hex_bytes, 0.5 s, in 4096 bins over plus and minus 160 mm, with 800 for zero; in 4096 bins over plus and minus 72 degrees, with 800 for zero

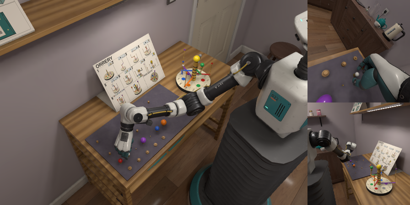R -122 1067 617, 0 100 0, -23 0 -97, 16, tips 16 25 124, 15 69 126, 6 43 74, -10 40 66, -21 39 59. Base. Camera 1902, 0 75 67, 100 0 0

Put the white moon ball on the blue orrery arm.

800800800800800800F067F2854802802799803800800800800800800800800800800800800
